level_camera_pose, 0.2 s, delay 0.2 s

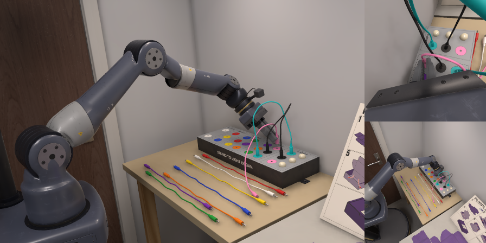R 250 459 1190, 59 74 -32, -48 0 -88, 8. Base. Camera 554, -3 30 95, 99 11 0
R563615547559574468452500412008 B500500500

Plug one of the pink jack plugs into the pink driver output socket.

R563618547560573467452500412000
